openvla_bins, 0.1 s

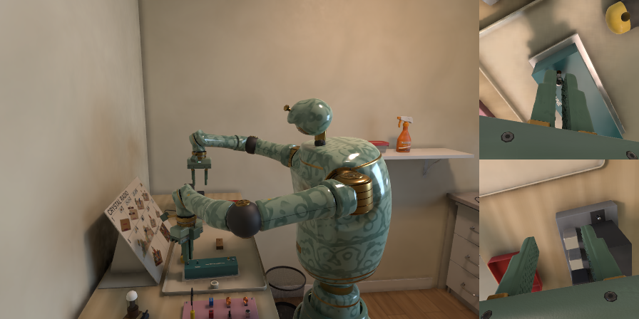R -190 111 1441, 0 98 20, -100 2 -8, 46. L -176 330 1021, 0 98 20, 55 -17 82, 8. Base. Camera 605, 0 -98 -20

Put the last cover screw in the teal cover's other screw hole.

128 128 128 128 128 128 106 127 130 129 128 128 128 17 128 128 128
